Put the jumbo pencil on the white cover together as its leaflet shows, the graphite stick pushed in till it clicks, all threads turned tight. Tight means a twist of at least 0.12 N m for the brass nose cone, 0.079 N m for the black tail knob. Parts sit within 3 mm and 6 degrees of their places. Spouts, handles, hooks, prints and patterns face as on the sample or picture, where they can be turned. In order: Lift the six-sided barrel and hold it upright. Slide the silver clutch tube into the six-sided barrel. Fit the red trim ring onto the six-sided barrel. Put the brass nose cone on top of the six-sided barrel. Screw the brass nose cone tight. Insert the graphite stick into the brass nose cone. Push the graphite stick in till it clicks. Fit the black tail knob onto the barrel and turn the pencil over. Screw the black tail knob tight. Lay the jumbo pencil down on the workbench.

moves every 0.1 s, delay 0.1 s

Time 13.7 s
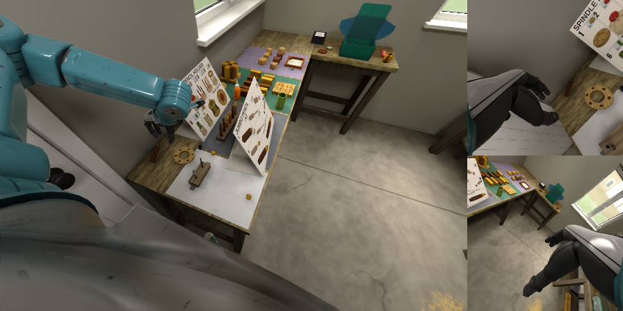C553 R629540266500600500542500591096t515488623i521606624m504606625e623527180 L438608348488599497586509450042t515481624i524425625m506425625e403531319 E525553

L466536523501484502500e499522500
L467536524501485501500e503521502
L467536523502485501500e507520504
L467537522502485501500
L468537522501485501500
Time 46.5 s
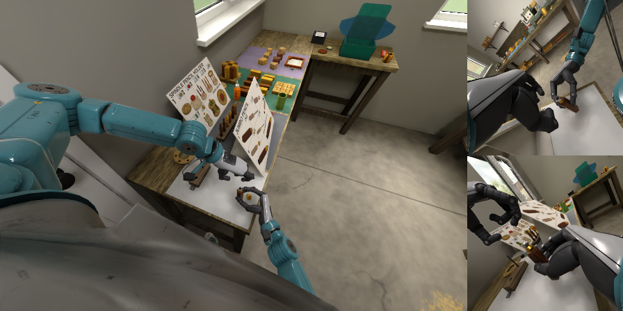C553 R506647313415518550550497586017t515529624i523561625m506561625e547614204 L500628317505600505400505506020t517478607i517429608m506457574e405558319 E525553

R506468501 L494503505498475501500
R518471501 L494503505498475501500
R531478502499500501500 L493503505498475501500
R542488504 L494503505498476501500
R547496505499500501500 L494502504498477501500
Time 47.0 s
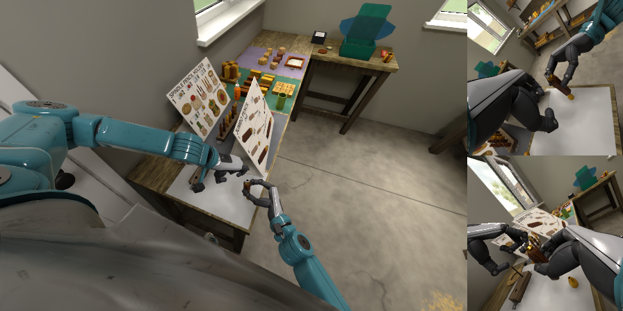C553 R513634314415518550551498586017t515529624i523561625m506561625e566613203 L496629320502600502408502461020t517478607i517429608m506457574e402564314 E525553

R547503505 L495502503499482501500
R542508505500501501500 L496501503499487501500
R526514503500501501500 L498501501499493500500
R509516501
R501511500
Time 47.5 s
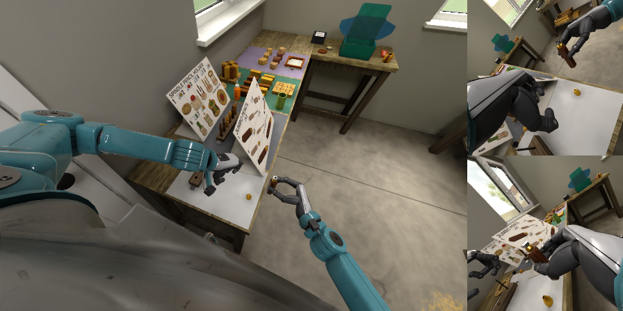C553 R534636316415517551551500586017t515529624i523561625m506561625e577611204 L494630321500600500423500436020t517478607i517429608m506457574e403568313 E525553

L500500500
R500501500
hold
hold
hold
B501497500
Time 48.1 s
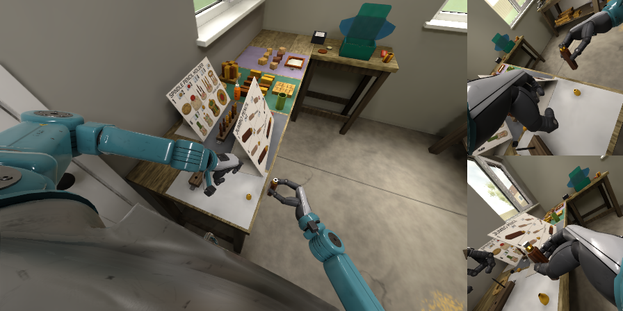C553 R534639316415517551551500586017t515529624i523561625m506561625e574611204 L494630321500600500423500436020t517478607i517429608m506457574e403568313 E525553

B504489501
B508478502
B513466502
B516456502
B519448503
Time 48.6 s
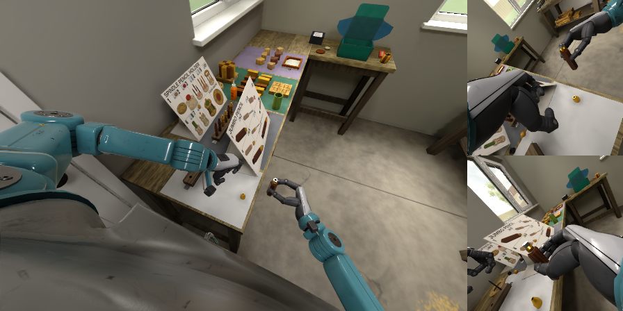C553 R535639316416517551551500586017t515529624i523561625m506561625e578611203 L494630321500600500423500437020t517478607i517429608m506457574e406568312 E525553

B521443504
B522441504
B521442503
B520445503
B518450503
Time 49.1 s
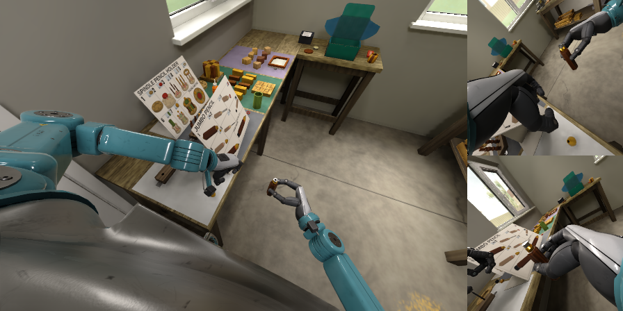C553 R534639316415517551551500586017t515529624i523561625m506561625e577611203 L494630321500600500423500436020t517478607i517429608m506457574e405568312 E525553

B516458503
B512467502
B508478501
B504489500
B503497501
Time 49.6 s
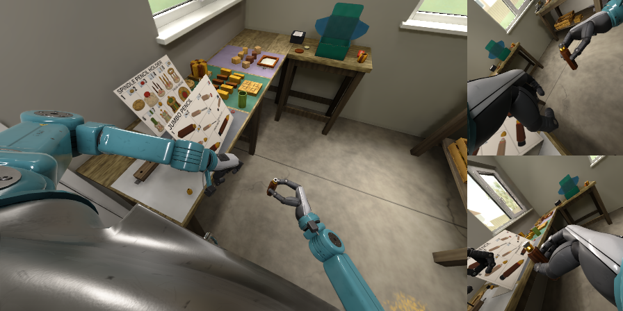C553 R534639316415517551551500586017t515529624i523561625m506561625e573611204 L494630321500600500423500436020t517478607i517429608m506457574e402568313 E525553

B506498504
B512495508
B519490511
B526487514
B532484517
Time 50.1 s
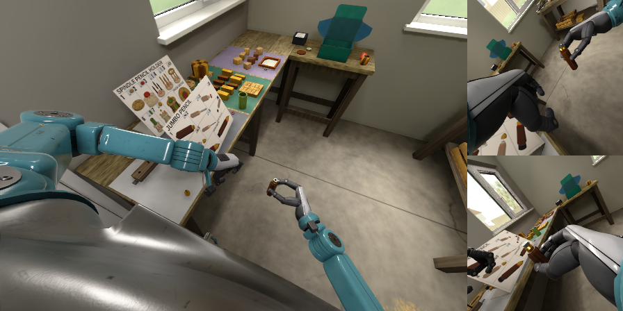C553 R535639316416517551551500586017t515529624i523561625m506561625e574611204 L494630321500600500423500437020t517478607i517429608m506457574e403568313 E525553

B537482520
B541480523
B546479526
B550477528
B554475530
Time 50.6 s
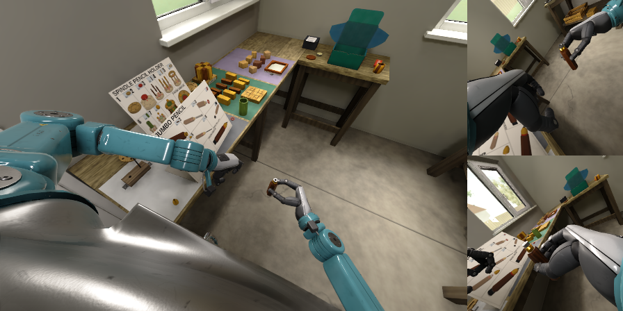C553 R534639316415517551551500586017t515529624i523561625m506561625e577611207 L494630321500600500423500436020t517478607i517429608m506457574e404568314 E525553

B557474532
Rt504523492m500491497 B560473533
B562471534
B564471536
B564471536
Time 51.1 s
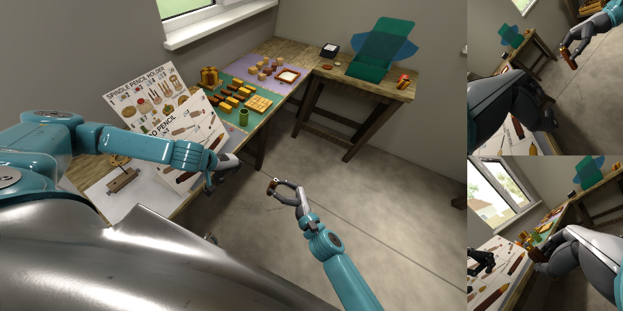C553 R535639316415517551551500586017t516529624i523561625m506561625e574611204 L494630321500600500423500436020t517478607i517429608m506457574e403568313 E525553

B564470536
B564470536
B564471536
B562472534
B560473533
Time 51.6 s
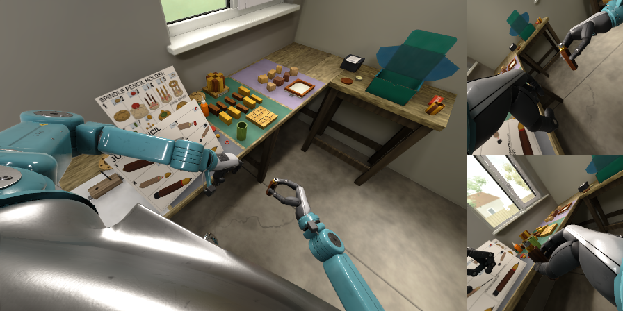C553 R534639316415517551551500586017t516529624i523561625m506562625e574611204 L494630321500600500423500436020t517478607i517429608m506457574e402568313 E525553

B557474532
Rt502522492 B554475530
B550476528
B546478526
B542481523
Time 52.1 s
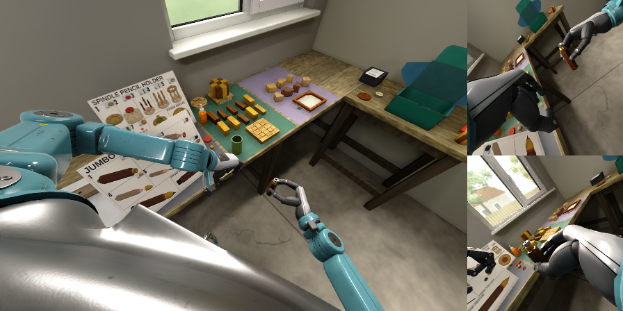C553 R534639316415517551551500586017t516529624i523561625m506562626e574611203 L494630321500600499423500436020t517478607i517429608m506457574e402568313 E525553

B537483520
B531485518
B525488515
B519491511
B513494507
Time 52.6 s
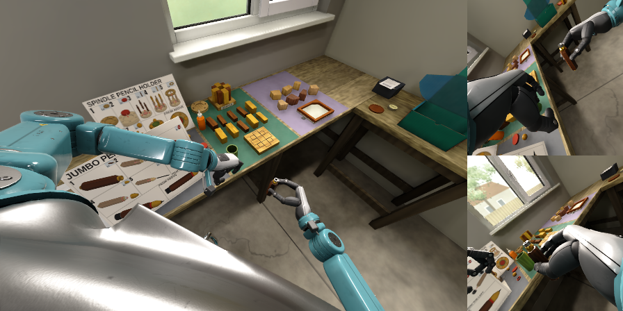C553 R534639316415517551551500586017t516529624i523561625m506562626e574611203 L494630321500600499423500436020t517478607i517429608m506457574e402568312 E525553

B507496504
B504498504
B510497513
B522494529
B534491544
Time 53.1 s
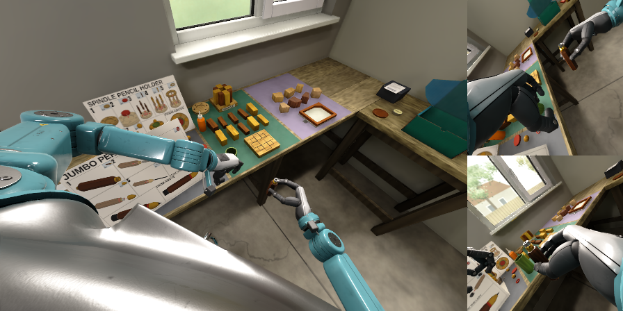C553 R535638316416517551551499586017t516529624i523561625m506562626e576612207 L494630322500600500423500437020t517478607i517429608m506457574e403568314 E525553

B543489556
B549487564
B552487568
B552487567
B548488563
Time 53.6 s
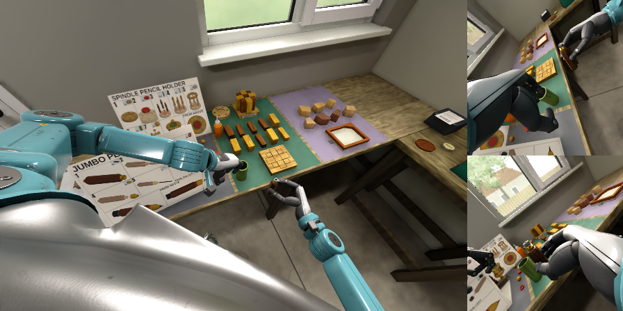C553 R534639316415517551551500586017t516529624i523561625m506562626e576611208 L494630321500600500423500436020t517478607i517429608m506457574e402568313 E525553

B541490554
B532492542
B520494528
B508497512
hold
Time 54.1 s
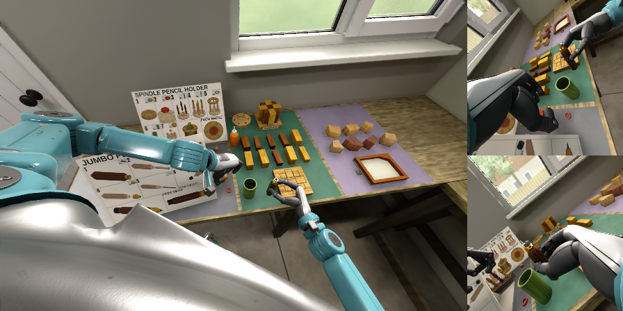C553 R534639316415517551551500586017t516529624i523561625m506562626e574611203 L494630321500600499423500436020t517478607i517429608m506457574e402568312 E525553

Rt501522493i499489496m499490495
hold
hold
hold
hold
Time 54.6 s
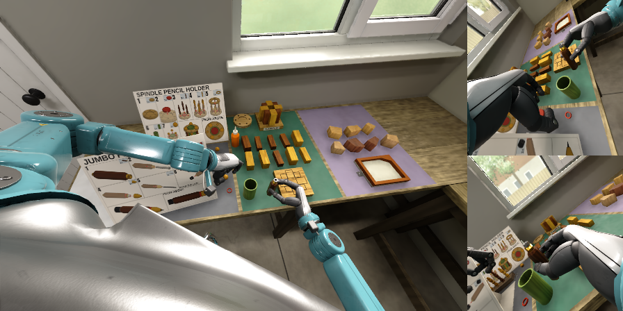C553 R534639316415517551551500586017t515529624i524561625m506561625e574611203 L494630321500600500423500436020t517478607i517429608m506457574e403568313 E525553

L500508501500495500500
L500517503500490500500
L500528505500484500500
L499536507500478500500
L499542508501475500500
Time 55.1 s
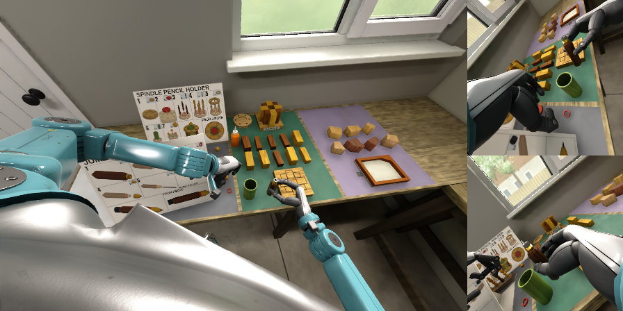C553 R534639316415517551551500586017t515529624i524561625m506561625e574611204 L494637322500600499432500427020t517478607i517429608m506457574e405573311 E525553

L500543509501474500500
L500542508501475500500e523529490
L499539506501478500500
L500531504500487500500
L500522501500495500500
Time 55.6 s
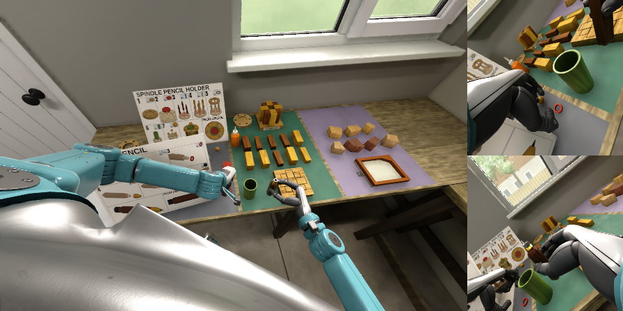C553 R534638316415517551551500586017t515529624i524561625m506561625e574611203 L494658326500600500470500405020t517478607i517429608m506457574e415588306 E525553

L500512500
hold
hold
hold
hold
L499504500
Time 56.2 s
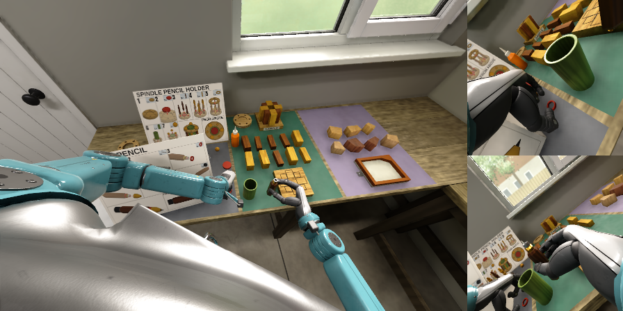C553 R534638316415517551551500586017t515529624i524561625m506561625e574611204 L494664327500600500474500403020t517478607i517429608m506457574e418591304 E525553

L499509499500501501500
L499511499
L500510499
L500506500
Rt503523492m500491496
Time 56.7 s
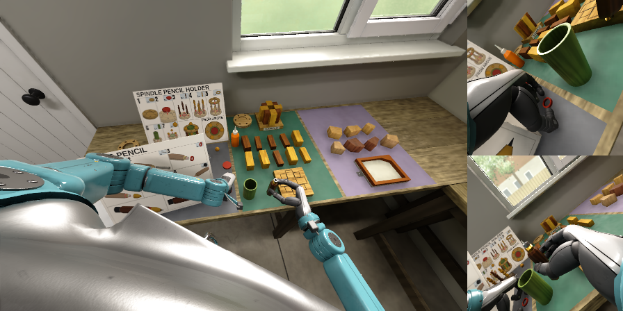C553 R534638316415517551551500586017t515529624i524561625m506561625e574611203 L493669326499600500473500404020t517478607i517429608m506457574e419593303 E525553

hold
hold
Lt501495500i501505500
hold
Li500505500
Li500505500
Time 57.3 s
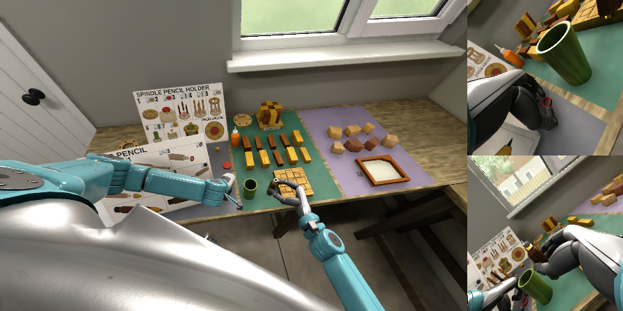C553 R534638316415517551551500586017t515529624i524561625m506562625e574611204 L493669327500600500473500404014t518474607i518433608m506457574e419593303 E525553

Lt500498500i500505500
Li501505500
Lt500497500i501505500
Lt500496500i501505500
Lt500500499i500501499
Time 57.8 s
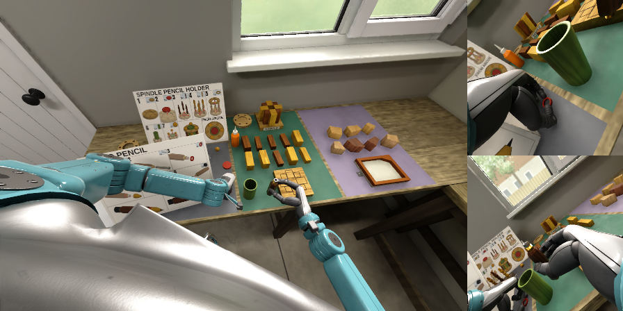C553 R534638316415517551551500586017t515529624i524561625m506562625e574611204 L493669327500600500473500404009t517471607i518439609m506457574e419593303 E525553

Lt500498498i500503498m500500499
L500502500t500497498i500504497m500500497
Lt500496498
Li501505498m500500497
Lm500500497
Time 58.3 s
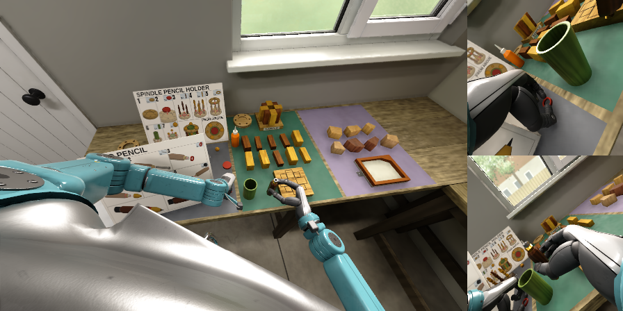C553 R534638316415517551551500586017t515529624i524561625m506562625e574611204 L493669327500600500473500404008t517470607i518438608m506457571e419593303 E525553

Lm500500497
hold
Lm500500497
hold
hold
R499502507 L500496500m500499498
